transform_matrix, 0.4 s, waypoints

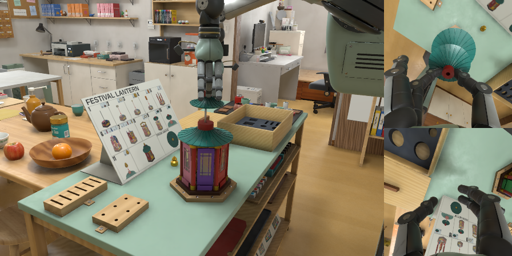R 561 -325 1019, -1 0 -100, -47 88 1, 40, tips 0 -30 145, 23 28 146, 0 28 147, -23 99 132. L 439 -6 1112, -4 7 -100, 47 -88 -8, 17, tips 0 18 144, 23 -82 144, 0 -16 147, -23 -89 140. Base. Camera 78 792 1310, 43 -84 -33, -89 -46 1
right matrix: -0.884 -0.467 -0.014 0.561 -0.467 0.884 0.004 -0.325 0.011 0.010 -1.000 1.019; gripper: 0.040; thumb: 0.000 -0.030 0.145; index: 0.023 0.028 0.146; middle: 0.000 0.028 0.147; ring: -0.023 0.099 0.132
left matrix: 0.883 0.467 -0.040 0.439 0.469 -0.881 0.066 -0.006 -0.004 -0.077 -0.997 1.112; gripper: 0.017; thumb: 0.000 0.018 0.144; index: 0.023 -0.082 0.144; middle: 0.000 -0.016 0.147; ring: -0.023 -0.089 0.140
base: 0.000 0.000 0.000

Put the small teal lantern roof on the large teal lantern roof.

right matrix: -0.884 -0.467 -0.014 0.560 -0.467 0.884 0.003 -0.325 0.011 0.009 -1.000 1.019; index: 0.023 0.028 0.147; ring: -0.023 0.103 0.129
left matrix: 0.883 0.467 -0.044 0.447 0.469 -0.880 0.074 -0.012 -0.004 -0.086 -0.996 1.099; gripper: 0.002; thumb: 0.000 0.007 0.140; middle: 0.000 0.004 0.138; ring: -0.023 -0.090 0.139
